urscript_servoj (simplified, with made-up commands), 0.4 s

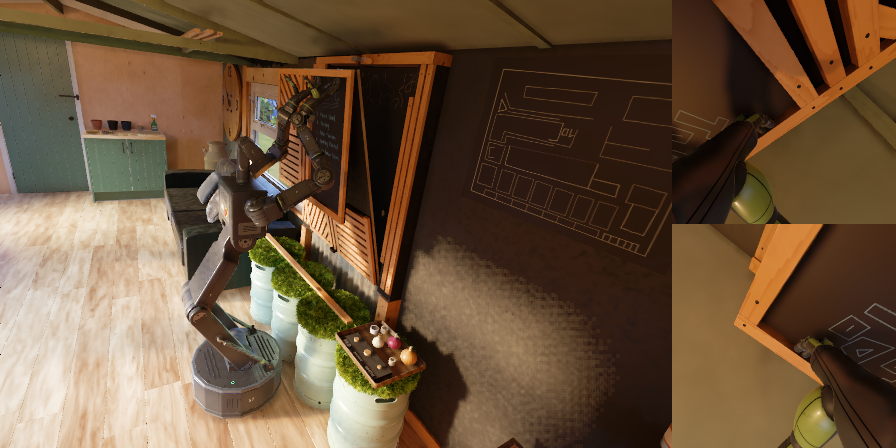R joints 119 13 -41 91 -13 -63 -131, 331 -118 1814, -9 -5 100, 100 0 9, 96, tips 15 -36 106, 21 130 107, 4 131 108, -13 131 104, -30 123 85. L joints 120 14 -44 91 -13 -63 -127, 331 105 1813, -10 4 99, -99 1 -10, 96, tips 15 36 106, 21 -130 107, 4 -131 107, -13 -131 104, -31 -125 83. Torso joints 468. Base. Camera -419 -1578 1761, 49 79 -37, 86 -49 11
right: servoj([2.0760, 0.2246, -0.7105, 1.5920, -0.2206, -1.1029, -2.2878])
right: rq_move(0)
right: set_thumb([0.015, -0.036, 0.106])
right: set_index([0.021, 0.130, 0.107])
right: set_middle([0.004, 0.131, 0.108])
right: set_ring([-0.013, 0.131, 0.104])
right: set_little([-0.030, 0.123, 0.085])
left: servoj([2.1013, 0.2371, -0.7729, 1.5823, -0.2251, -1.0917, -2.2169])
left: rq_move(0)
left: set_thumb([0.015, 0.036, 0.106])
left: set_index([0.021, -0.130, 0.107])
left: set_middle([0.004, -0.131, 0.107])
left: set_ring([-0.013, -0.131, 0.104])
left: set_little([-0.031, -0.125, 0.083])
set_torso([0.468])
set_base([0.000, 0.000, 0.0000])

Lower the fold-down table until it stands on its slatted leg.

right: servoj([2.0783, 0.2370, -0.7010, 1.7000, -0.2462, -1.1754, -2.2941])
right: set_index([0.021, 0.129, 0.107])
right: set_middle([0.003, 0.129, 0.110])
right: set_little([-0.031, 0.124, 0.084])
left: servoj([2.1070, 0.2548, -0.7616, 1.6991, -0.2274, -1.1828, -2.2373])
left: set_middle([0.004, -0.132, 0.108])
set_base([0.000, 0.000, 0.0004])
